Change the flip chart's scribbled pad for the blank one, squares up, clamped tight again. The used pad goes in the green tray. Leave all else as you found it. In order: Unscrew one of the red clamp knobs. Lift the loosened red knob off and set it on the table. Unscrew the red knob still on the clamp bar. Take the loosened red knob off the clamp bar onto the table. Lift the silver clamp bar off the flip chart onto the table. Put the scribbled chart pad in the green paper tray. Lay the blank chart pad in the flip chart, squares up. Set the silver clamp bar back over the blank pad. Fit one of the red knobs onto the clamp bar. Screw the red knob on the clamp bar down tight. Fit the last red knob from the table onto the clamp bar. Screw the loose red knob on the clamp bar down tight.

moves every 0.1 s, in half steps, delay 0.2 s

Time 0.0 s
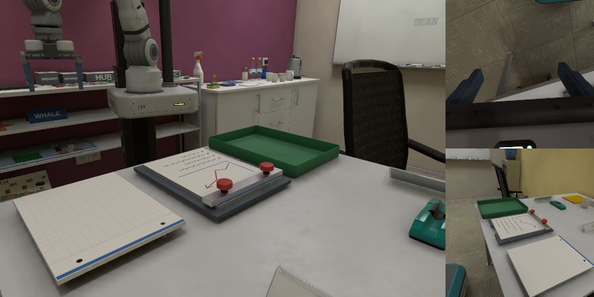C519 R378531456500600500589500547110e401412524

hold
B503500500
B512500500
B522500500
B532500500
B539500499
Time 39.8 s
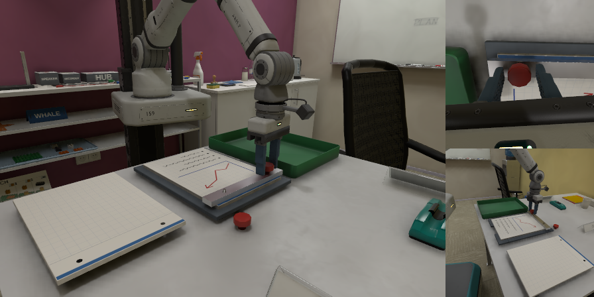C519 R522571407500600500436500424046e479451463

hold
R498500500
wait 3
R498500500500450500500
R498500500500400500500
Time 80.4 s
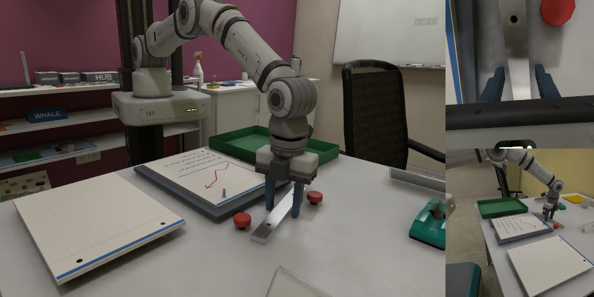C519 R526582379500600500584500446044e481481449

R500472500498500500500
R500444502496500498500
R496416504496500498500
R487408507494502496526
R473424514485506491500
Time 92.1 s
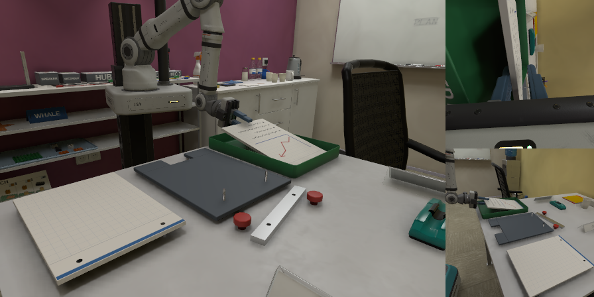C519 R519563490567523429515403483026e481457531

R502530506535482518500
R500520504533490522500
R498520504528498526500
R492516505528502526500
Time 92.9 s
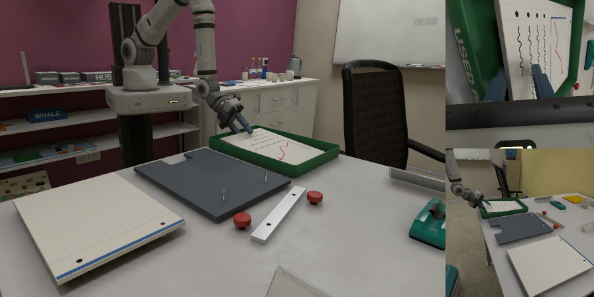C519 R517575492559568456546427450036e468443528

R492502505517502517500
R494502506513502515500
R496498506509502511500
R491490507506502506500
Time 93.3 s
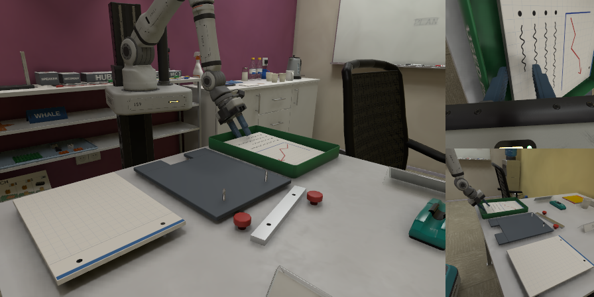C519 R515576494547581466556443440036e466439530

R487480507
R492484505
R496494502
hold
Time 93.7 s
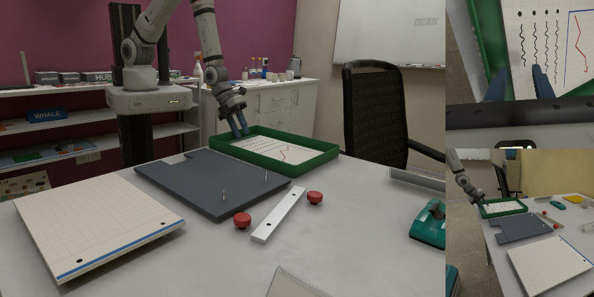C519 R513574495542585469558449437035e463436532

R500500500
R498496502
R488478505498500498500
R476458506492500493500
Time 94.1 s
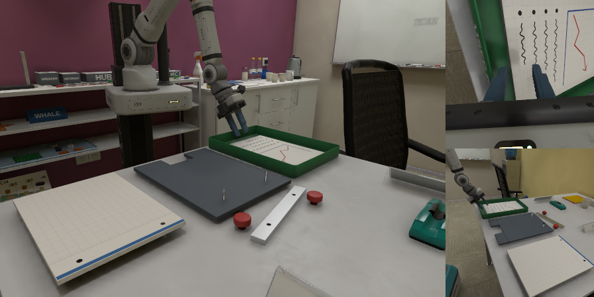C519 R513573495542585469558448437036e463435532

R466452494483502487500
R463462479475504482480
R462474463469504478500
R461480455467504478500
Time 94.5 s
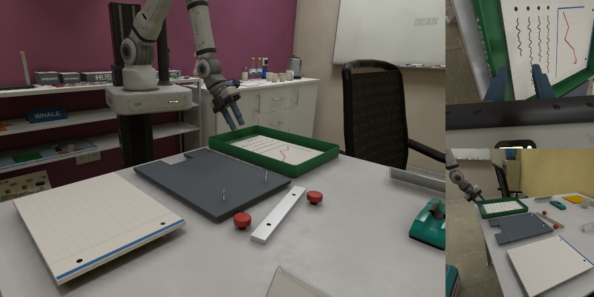C519 R508566495546581463555442440036e458430535

R461486451469504478500
R463490449469504478500
R464492447467502478500
R462492447469502478500
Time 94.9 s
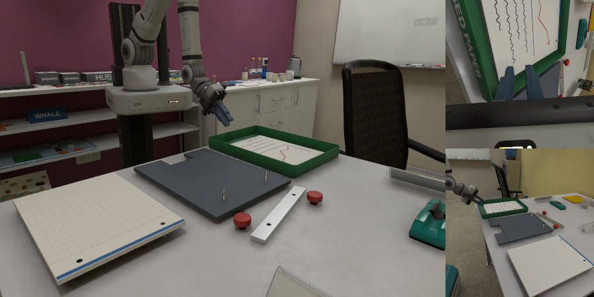C519 R500561486557562446542422454016e456433528

R456492443475504480500
R448494436481504487500
R439496426488502493500
R431498419
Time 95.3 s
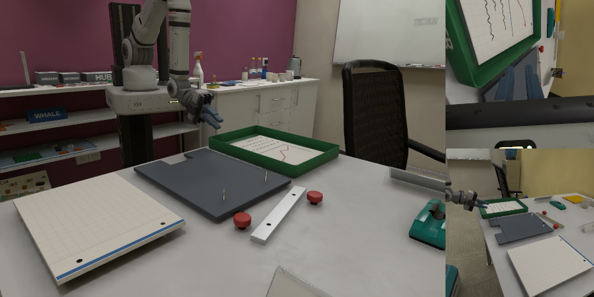C519 R492560474564540434527408471016e454443513

R430498417
R430500417
R430500415
R428498415
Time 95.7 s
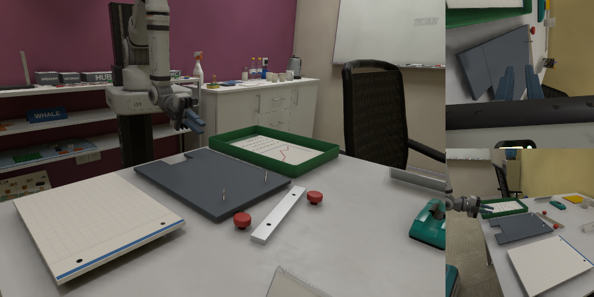C519 R479559457565534432524406475016e439446501

R430498417
R429500419
R429500419
R428498417
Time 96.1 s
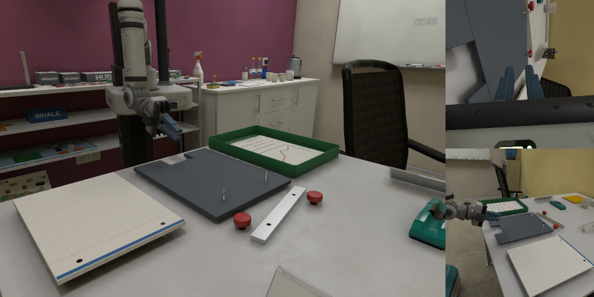C519 R464559438565534432524406475016e422447495

R430498417
R430500417
R430498417
R430498417
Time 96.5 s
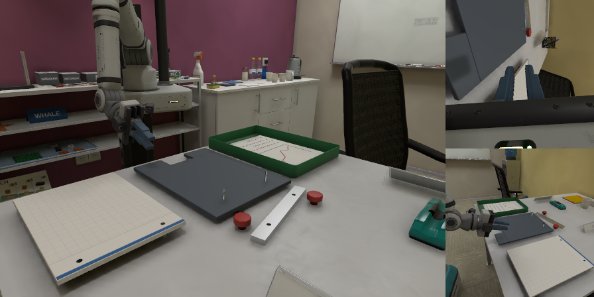C519 R449559420565534432524406475016e409451491

R430498417
R429500419
R431502421
R439510428
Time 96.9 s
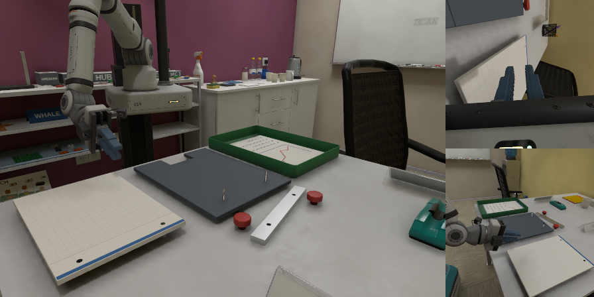C519 R434559401565534432524406475016e399458487

R456522447
R474528470
R489520487
hold
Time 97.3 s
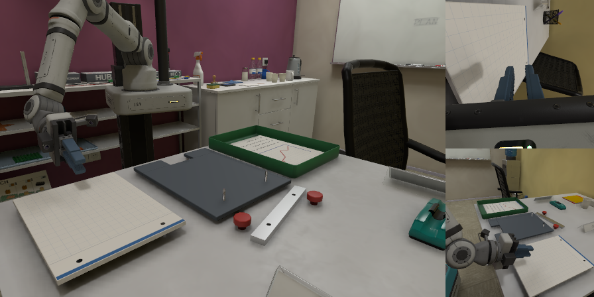C519 R422562386565534432524406475016e392468483

hold
hold
R502514500
R504528500
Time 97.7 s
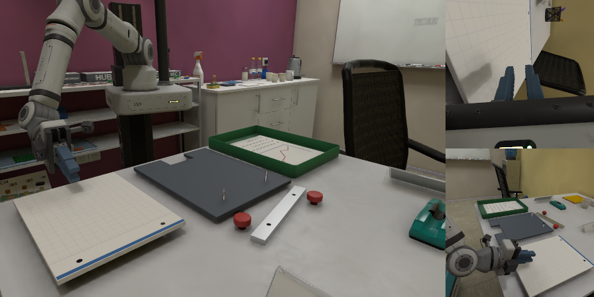C519 R420565384565534432524406475016e391471482

R504530502
R502520502
R500512500
R500510500
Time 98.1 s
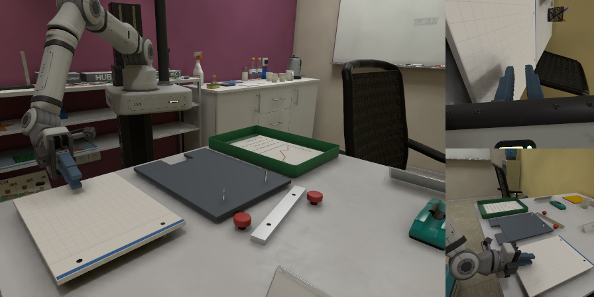C519 R421569384565534432524406475016e391475480

R498506504
R493502508
R489502511
R485502515
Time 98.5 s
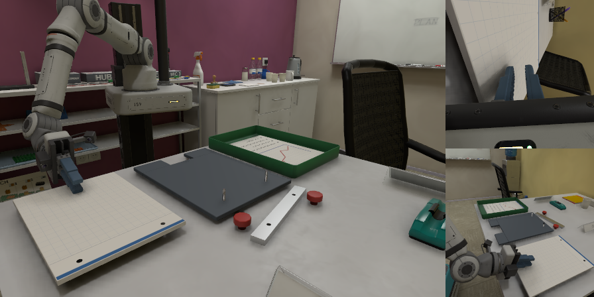C519 R421571385565534432523406475015e391476480

R487502513
R491502509
R496496506
R494490506
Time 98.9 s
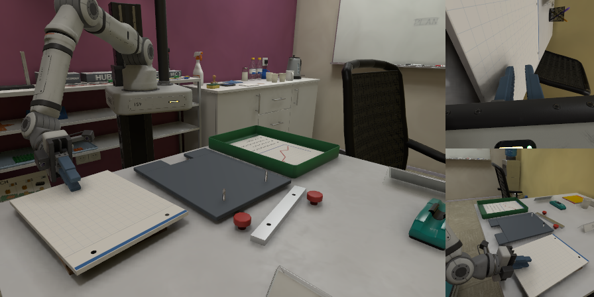C519 R419571387565534432523406475015e389475481

R483484519
R470484532
R459488545494500496500
R454494551489500489500
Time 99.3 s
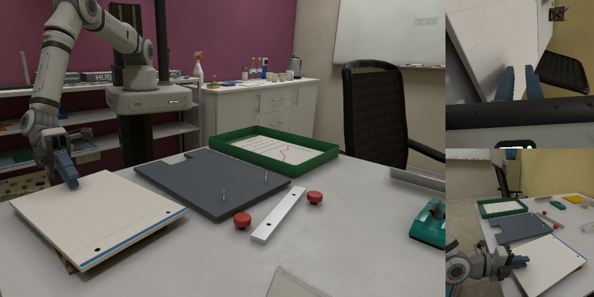C519 R416570389565534432523406475016e388473482

R456500549481500483500
R461504541477498480500
R474516528475498478500
R487528515477500478500
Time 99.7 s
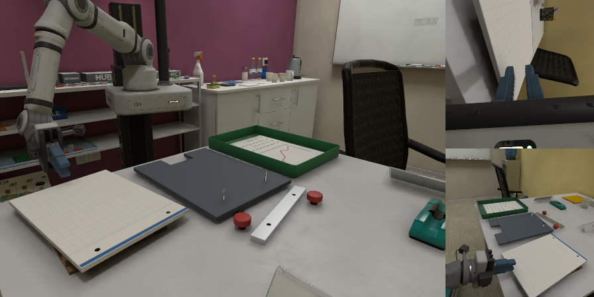C519 R407568399567524429516403483016e380472484

R496536506483500485500
R500534502489500491500
R500520500
R500508500
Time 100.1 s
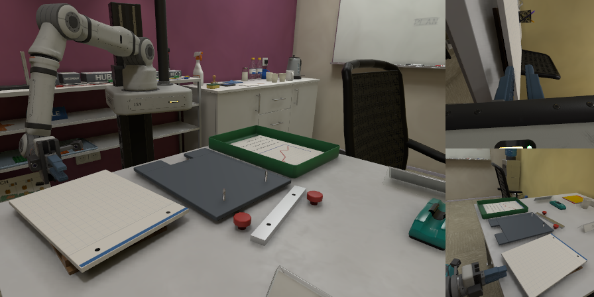C519 R403573403569503428502400498016e374486482

hold
hold
R499500488500486500500
R500500476500474500500
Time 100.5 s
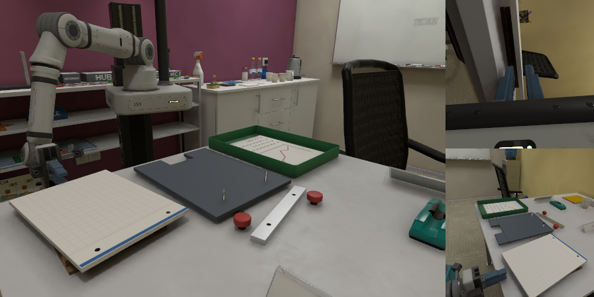C519 R403576403569500428500400500016e374490481

R510502471500480500500
R524500474
R530498478
R523498482
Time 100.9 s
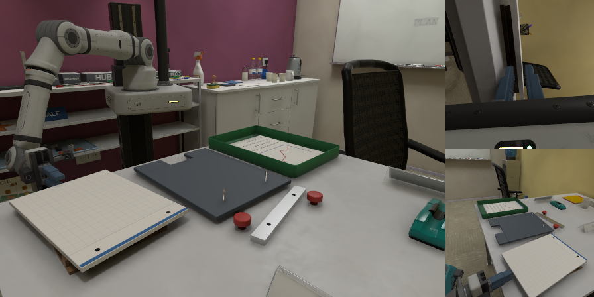C519 R405576398578500437500400500016e373495480

R517498485
R513500489
R509500493
R506500494
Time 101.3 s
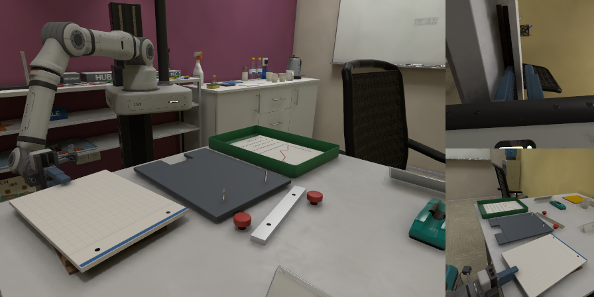C519 R410576395578500437500400500016e377497479

hold
hold
R500500500500500500484
hold
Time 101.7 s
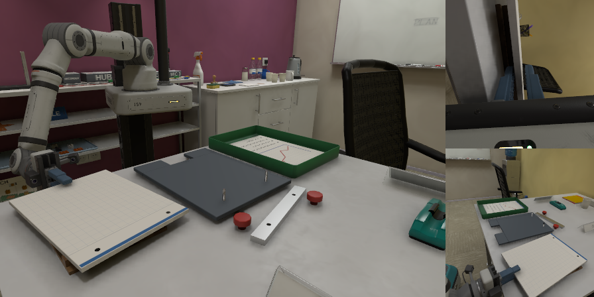C519 R411576394578500437500400500016e378497479

hold
hold
hold
hold
